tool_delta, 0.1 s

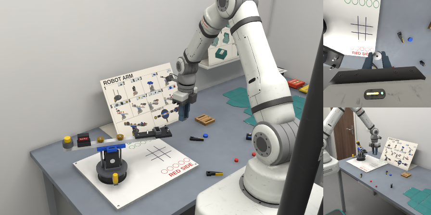R 106 638 1179, -1 100 1, 61 -1 79, 25. Base. Camera 827, 1 45 89, 100 -2 0

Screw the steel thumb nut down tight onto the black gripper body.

R510452465501499468475 B500500500
